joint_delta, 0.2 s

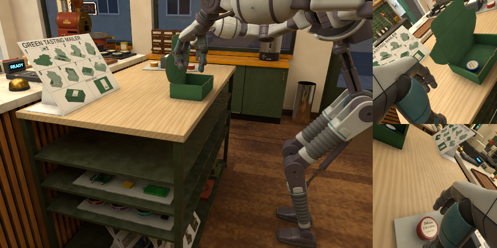R joints 82 56 -50 88 93 -69 -39, 778 -339 936, 1 0 -100, 50 87 1, 79, tips 21 9 153, 30 108 155, 6 108 154. L joints 84 98 -58 122 94 -51 0, 557 459 1048, 0 0 -100, -90 44 0, 64, tips 21 -15 153, 30 -100 154, 5 -100 154. Torso joints 447. Base. Camera 287 1448 1240, 26 -89 -39, -96 -29 1

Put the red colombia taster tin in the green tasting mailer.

R474493499490491524483501t500500500i500500500m500500500 L500500500500500500500499t500500500 B500500500
